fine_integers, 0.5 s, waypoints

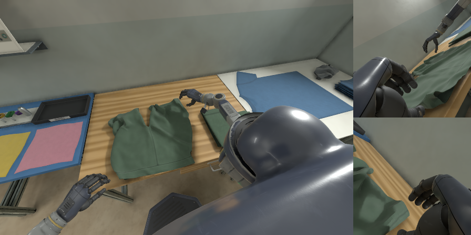R 568 -431 174, 54 22 -82, 76 30 58, 52, tips 15 13 125, 21 81 125, 4 81 125, -12 81 122, -28 83 109. L 340 142 198, 28 -61 -74, -32 67 -67, 31, tips 15 -24 124, 21 -70 125, 4 -70 125, -12 -70 122, -28 -72 109. Base. Head -34 52. Camera 95 -43 768, 51 -35 -78, -56 -83 0
56841,-43143,17444,15209,22423,7152,5217,1507,1346,12466,2094,8059,12517,418,8068,12523,-1241,8104,12183,-2775,8268,10948,34019,14203,19789,-6110,27335,-10556,3079,1537,-2393,12432,2066,-6975,12498,407,-6970,12518,-1223,-6973,12178,-2751,-7202,10893,0,0,0,-5999,9002

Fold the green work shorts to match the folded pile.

57606,-42436,15153,15199,22480,7146,5184,1468,1374,12383,2091,8037,12563,416,8004,12519,-1243,8086,12181,-2779,8271,10946,33993,14212,19796,-6104,27332,-10562,3065,1540,-2333,12389,2122,-7035,12486,402,-7005,12522,-1254,-6978,12110,-2749,-7207,10890,0,-1,1,-5999,9002
